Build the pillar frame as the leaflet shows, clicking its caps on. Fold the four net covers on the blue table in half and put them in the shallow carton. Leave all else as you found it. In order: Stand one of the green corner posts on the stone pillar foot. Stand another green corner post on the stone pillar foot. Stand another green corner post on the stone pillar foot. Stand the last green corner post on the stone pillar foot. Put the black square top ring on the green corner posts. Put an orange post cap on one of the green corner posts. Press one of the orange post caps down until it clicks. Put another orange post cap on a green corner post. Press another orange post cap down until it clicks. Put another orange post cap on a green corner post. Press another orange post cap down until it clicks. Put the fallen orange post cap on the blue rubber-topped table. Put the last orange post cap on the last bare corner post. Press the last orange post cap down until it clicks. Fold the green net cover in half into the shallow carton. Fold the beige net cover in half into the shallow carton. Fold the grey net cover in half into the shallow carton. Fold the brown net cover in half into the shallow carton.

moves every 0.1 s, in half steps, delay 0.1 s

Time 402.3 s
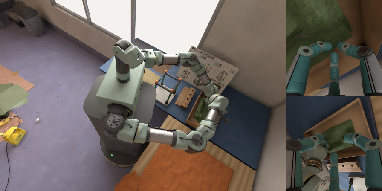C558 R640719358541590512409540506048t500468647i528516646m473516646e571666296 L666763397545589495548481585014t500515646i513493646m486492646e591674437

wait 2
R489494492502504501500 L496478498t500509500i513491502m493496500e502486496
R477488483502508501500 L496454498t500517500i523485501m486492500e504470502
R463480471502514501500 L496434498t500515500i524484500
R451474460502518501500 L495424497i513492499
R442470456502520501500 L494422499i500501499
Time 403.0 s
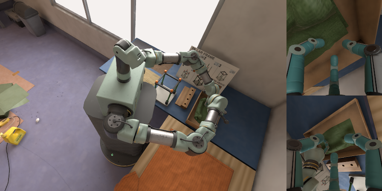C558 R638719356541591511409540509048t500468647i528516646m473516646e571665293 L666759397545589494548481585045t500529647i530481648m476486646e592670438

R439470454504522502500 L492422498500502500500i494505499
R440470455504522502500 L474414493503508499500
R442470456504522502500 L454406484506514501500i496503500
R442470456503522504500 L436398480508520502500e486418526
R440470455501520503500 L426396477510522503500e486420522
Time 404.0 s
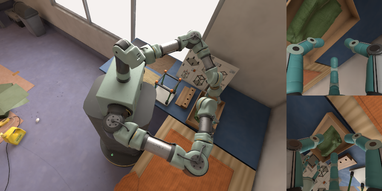C558 R615707338541591502415538537048t500468647i528516646m473516646e564656272 L649721391543590493564475573048t500532646i527484647m473484646e586642450

R441470453503522504500 L429400476510522503500
R440470455503522504500 L434424479508520502500
R440470455503522504500 L441452482506516501500
R442470456501522503500 L438470481506516501500
R442470456501520503500 L428474478508518502500
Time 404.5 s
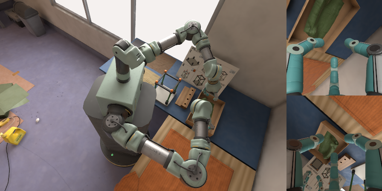C558 R603702329540592498421535551048t500468647i528516646m473516646e559652263 L635704387541591493574472561048t500532646i527484647m473484646e581629452

R442470456502520501500 L418474472508520502500
R442472456504520502500 L413474472510522503500
R450474462504518502500 L411474471510522503500
R460480472501514503500 L411474471510522503500
R475488482 L411472471508522502500
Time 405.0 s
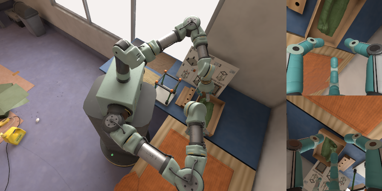C558 R592696320538592494429533562048t500468647i528516646m473516646e553648255 L620699382539592492582469549048t500532646i527484647m473484646e578622451

R488494493499504502500 L414474475508522502500
R495496497500502500500 L425476478508520502500
L441482482506516501500
L463488489
hold
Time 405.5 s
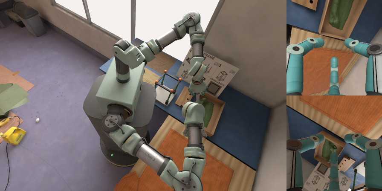C558 R589695317537593493431533565048t500468647i528516646m473516646e551647254 L604694377537593492588468535048t500532646i527484647m473484646e575614447

hold
R499498502
hold
hold
hold
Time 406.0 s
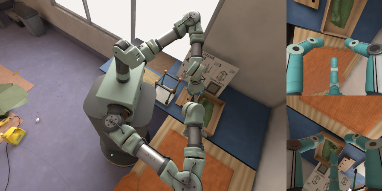C558 R589695317537593493432533565048t500468647i528516646m473516646e551647254 L601694376537593492589468533048t500532646i527484647m473484646e575613446

hold
R498498504 L499500502
hold
hold
hold
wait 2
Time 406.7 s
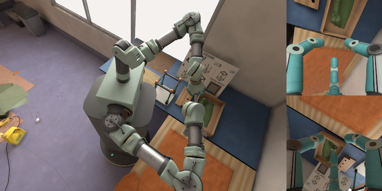C558 R590695318537593493432533565048t500468647i528516646m473516646e552647254 L602694376537593492589468533048t500532646i527484647m473484646e575614446

B496500503
B486500511
B471500523
B457500534
B446500542
B440500547
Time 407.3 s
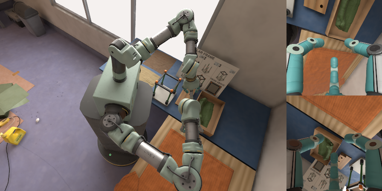C558 R584696325537593495428532561048t500468647i528516646m473516646e548646260 L592695385536593494587468538048t500532646i527484647m473484646e560613454

B438499549
B441499546
B449499540
R508504493 B462500531
L507500495502500501500 B477500520
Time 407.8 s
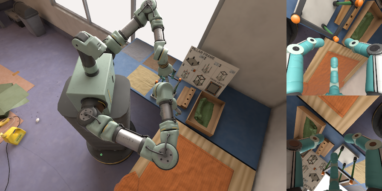C558 R556694348538592501419533549048t500468647i528516646m473516646e534647277 L555694408538593500579468551048t500532646i527484647m473484646e516614470

B491500509
B499502507
B501505515
B501508528
B500510539
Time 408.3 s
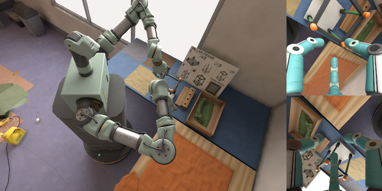C558 R554696353537593503416532544048t500468647i528516646m473516646e534647283 L550695413537593503577468555048t500532646i527484647m473484646e505614474

B500513549
B499516558
B499518566
B499519572
B500520577
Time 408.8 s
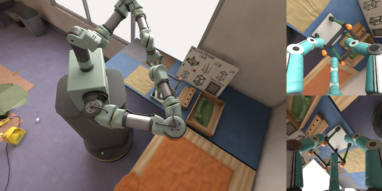C558 R553695382537592510410533528048t500468647i528516646m473516646e547647309 L538694440536593509565467568048t500532646i527484647m473484646e484613491

B500521581
B499522584
B499522585
B499522584
B499522582
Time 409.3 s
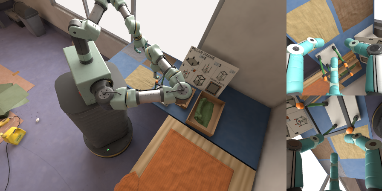C558 R543695426532593520405533501048t500468647i528516646m473516646e559647354 L513694477532593519543468584048t500532646i527484647m473484646e445613510

B499521578
L499498497 B500519572
B500517565
B500515558
B500513550
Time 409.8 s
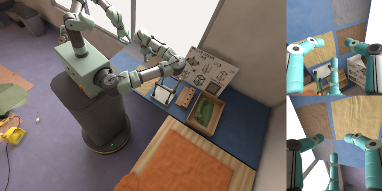C558 R523695463526593528409533476048t500468647i528516646m473516646e557647397 L479694504526593527519468593048t500532646i527484647m473484646e406614518

B500511540
B500508529
B500505518
hold
hold
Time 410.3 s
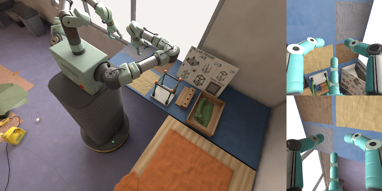C558 R509695479522593531413533464048t500468647i528516646m473516646e552647418 L461694514522593530506468594048t500532646i527484647m473484646e387614518

hold
hold
hold
hold
R507498490 L506512492497500501500
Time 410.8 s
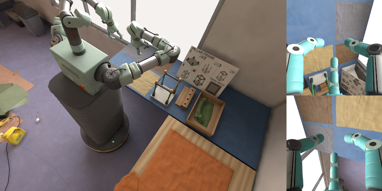C558 R510695478522593531413533464048t500468647i528516646m473516646e552647418 L461694513522593530506468594048t500532646i527484647m473484646e387614518

R522498480497500501500 L518528483495500504500
R544500464496500503500 L537550470492500507500
R560502455493500505500 L548566460488500510500
R568502448493500505500 L554578454485500510500
R571502447493500505500 L557584453484500509500
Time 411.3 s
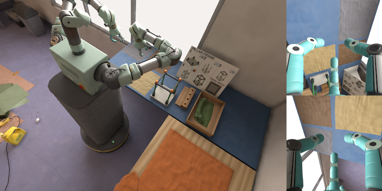C558 R515695474521593529412531463048t500468647i528516646m473516646e555648411 L465701510519595527507472596048t500532646i527484647m473484646e395616519

R569502446493500505500 L555584452484500509500
R567502447493500505500 L555584452484500509500
R567500447493500505500 L554584454485500510500
R566500449494500503500 L554584454485500510500
R558500456494500503500 L554584454484500509500
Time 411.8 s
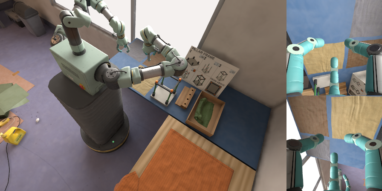C558 R529696464517596524411525462048t500468647i528516646m473516646e561650394 L477719500511598516509483598048t500532646i527484647m473484646e415628519

R546500465495500502500 L554584454484500509500
R525500479 L554584454484500509500
R510498490 L553582456485500510500
L546570461486500509500
L538558468490500506500
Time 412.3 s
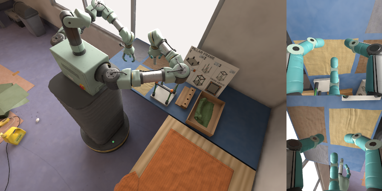C558 R539697457515597521411523461048t500468647i528516646m473516646e563651384 L489737491503600505510495599048t500532646i527484647m473484646e432644516

L529554475
L528560477497500501500
L527566478
L528568477
L528568477
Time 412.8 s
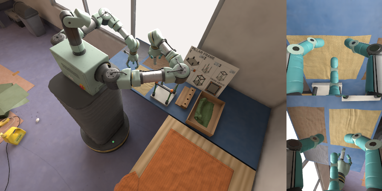C558 R539697457515597521411523461048t500468647i528516646m473516646e562651383 L496750485500600500510500600048t500532646i527484647m473484646e441656512

L527564478
L517550484e527546476
L509534491e518530483
L499522497
L498516499
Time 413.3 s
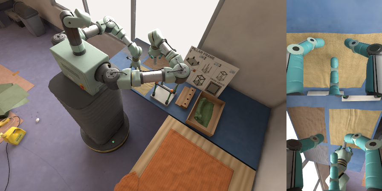C558 R539697457515597521411523461048t500468647i528516646m473516646e562651384 L501762481500600500510500600048t500532646i527484647m473484646e446666507

L497514501
L497512501
L496510498
L496504498
hold
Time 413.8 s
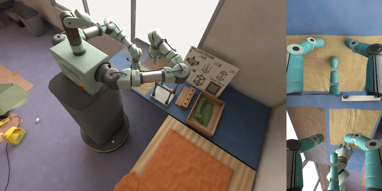C558 R539697457515597521411523461048t500468647i528516646m473516646e562651384 L501766481500600500510500600048t500532646i527484646m473484646e447669506

hold
Lt500499500
hold
R496498503
Li501499500
hold
R496496500
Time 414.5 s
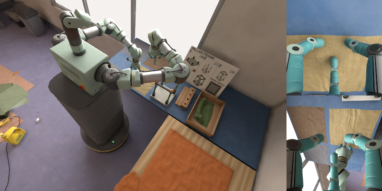C558 R539697457515597521411523461048t500468647i528516646m473516646e562651384 L501766481500600500510500600048t500532647i528484646m473484646e447669506

Li501500501
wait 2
R492506502499500502500 L492502502
R487518507496500503500 L485502508
R481536510494500503500 L475502514
R476548515493500505500 L466502521
R471554516490500506500 L462502525
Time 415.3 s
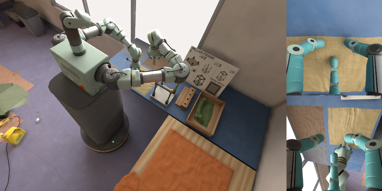C558 R537700458514597520411521461048t500468647i528516646m473516646e562652386 L500766482500600500510500600046t500531646i525483646m473484646e446669507

R468556517490500506500 L458502528i504501502
R468558517490500506500 L458502528t500501501i505501502m500500501
R470558518492500507500 L456502527i506501502
R470558518492500507500 L459502526t500502501i508501502
R470558518492500507500 L458502528i508501501
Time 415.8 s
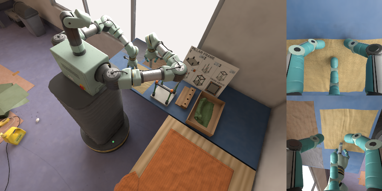C558 R532712461510599513410514459048t500468647i528516646m473516646e562658394 L494765487501600500510500600047t500531647i524483647m471483647e440668512

R471558516490500506500 L458502528i508501501m503502499
R470558518490500506500 L456502527t500502500i508501501
R470558518490500506500 L456502527m503502499
R468558517492500507500 L458502528i507501501
R471558516492500507500 L458502528m500499500
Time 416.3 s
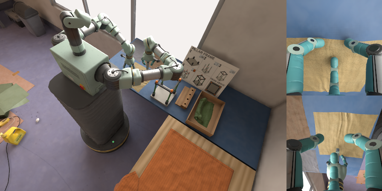C558 R526724465505600506409507459048t500468647i528516646m473516646e560666401 L487766492501600500510500600047t500532647i527484647m473484647e433667517

R471556516493500505500 L459502526i507501501m499500500
R475550514493500505500 L464502521i507500501
R478540511 L471502516
R485538508496500503500 L480502512
R491544504
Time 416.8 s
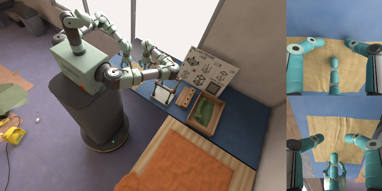C558 R521736468501600501409501458048t500468647i528516646m473516646e557673408 L480766496500600500510500600048t500532647i528485646m472484646e427666521

R492562502
R492580502
R491594504 L493502501
R491598504
R491584504
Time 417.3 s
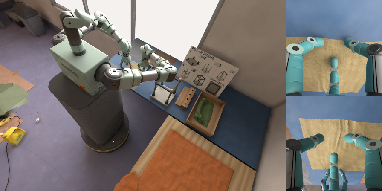C558 R520749469500600500409500458048t500468647i528516646m473516646e555682409 L480766497500600500510500600048t500532647i528485646m472484646e427666521

R492566502
R495538502 Lt500502500i506499501
hold
Li506499502
hold
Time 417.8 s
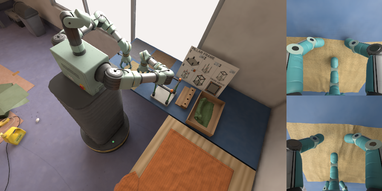C558 R519762469500600500409500458048t500468647i528516646m473516646e553690409 L479766497500600500510500600048t500532646i528484646m472484646e427666521

R498498499 Li503499501m501500500
Lt500496499i496502499m506503499
Re500486509 Lt500493498i492504497m509505497
Re503466515 Lt500493498
R497496501e504450522 Li493504498m505503498
Re504442527 Lt500498500i498501500m501500500
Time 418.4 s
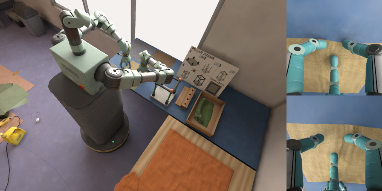C558 R519763469500600500409500458048t500468647i528516646m473516646e553688410 L479766497500600500510500600034t500527645i522487644m480489644e426666521

Re503436529 Lt500500501i501500501m499499501
Re499438531 Li502499502m498499502
Re496438532
Re494450528 Lm499499501
hold
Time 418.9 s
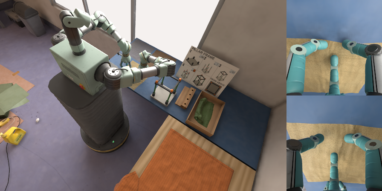C558 R519762469500600500409500458048t500468647i528516646m473516646e554675415 L479766497500600500510500600034t500527645i521488645m479488645e426666521

hold
Lt500500501i502499501
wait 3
R498500495500502500500 L496492498
R499502488500504500500 L499486497
R500504484500506500500 L503484495500502500500
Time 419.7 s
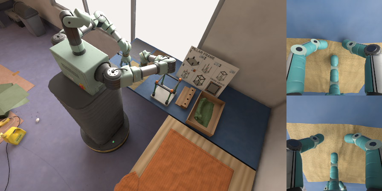C558 R519762469500600500409500459048t500468647i528516646m473516646e553671417 L479766497500600500510500600035t500527646i521488645m479488646e426666521

R500504484500508500500 L508488493500506500500t500504500i504498501m495497501
R498504483 L510494490500508500500t500505500i505497501m494497501
R500506484500506500500 L512496490500510500500
R499506488 L507502490
R499508493 L503506495
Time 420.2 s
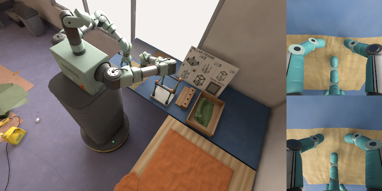C558 R519764466500600500407500463048t500468647i528516646m473516646e554672415 L481764496500600500513500599045t500531646i526485647m474485646e428665520

R497510496 L499508497
R496510498 L498508499
L498506499
hold
hold
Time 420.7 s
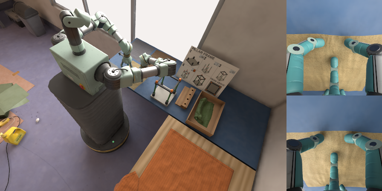C558 R519766466500600500407500464048t500468647i528516646m473516646e554674414 L481766495500600500515500599047t500532646i527484647m473484647e429666520

R497502501500500500500t500504500i497498500m503498500 Lt500496500i496502500m503502500
Rt500505500m504498500 L498502499t500495500m504502500
R495502502i496498500 L501502498
Rt500501499m504498500 L502502496t500495500i499500500m504502500
R492504502m504498500 Lt500495500m504502500
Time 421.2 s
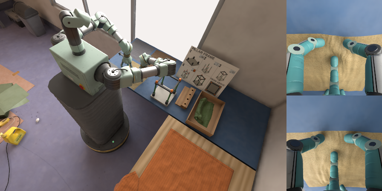C558 R519766466501600500407501464044t500469647i527515647m476514646e554674415 L481765495500600500515500599042t500528647i527485647m476486647e429667520

Ri499500500 L502502496t500495500m504502500
R494502503m504498500 L502502496t500494500m504503500
R494502503t500499500i499502500m504498500 L503502495t500494500m504503500
R494502503m504498500 Lt500499499i499500500m504503500
R494502503m504497500 L502504492m505503500
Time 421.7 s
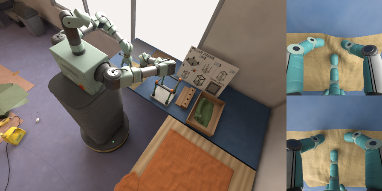C558 R518766466500600500407500464042t500469646i530514646m481511647e554674415 L482765495500600501515499599035t500524648i528484647m481489647e430666519

Ri498503500m504497500 L502502492m505502500
R495502502m504497500 L501502494m505502500
R495502502m504497500 L501502494m505502500
R495504502i499502500m505497499 L500502496m506502500
R495504502m505496499 L500502496m506502500
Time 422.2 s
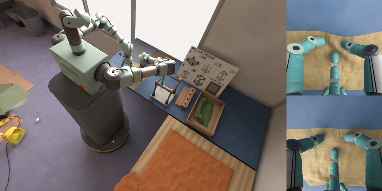C558 R517766467500600500407500463039t500468646i530515646m485510647e554674416 L483765494500600500515500599032t500524646i529486647m486493647e430667519

Rm502498499 Lm506502499
R496502500t500502500i494499499m504497498 L499504497t500499500i497500499m503501498
R496502500t500506499i490497498m507495496 L499504497t500495499i493503498m507503496
R493502501i490497498m507495496 L499502497t500493498i490505497m509504495e510500494
R492502502t500506498i491497498m506496497 L500502496
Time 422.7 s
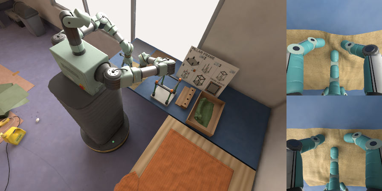C558 R517766467500600500407500464030t500471646i526514645m490506644e553674417 L484766494500600500515500599024t500523646i525486646m492496645e431667519

R493500501500500500500t500505499i494498499 Li494503498
Rt500504499i496498499 Lt500496499i496502499m503501499
Rt500504500m502499500 Lm502501500
Rm502499500
Rt500503500i498499500 Lt500497499m502501500
R496500498t500504499m502499500 Li499501500
